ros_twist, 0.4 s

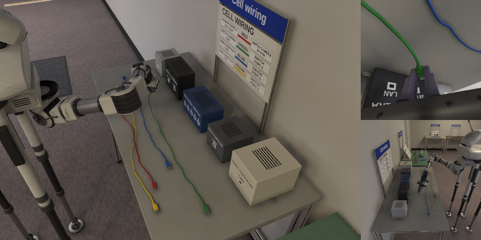R 737 216 76, 33 38 -86, -77 64 -1, 14. Base. Camera 376 -1055 999, 29 70 -66, 92 -38 0

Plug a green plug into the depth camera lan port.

twist: {linear: {x: 0.037, y: 0.003, z: 0.001}, angular: {x: 0.00, y: 0.00, z: -0.71}}
gripper: {position: 0.000}
cmd_vel: {linear: {x: 0.000, y: 0.000}, angular: {z: 0.000}}
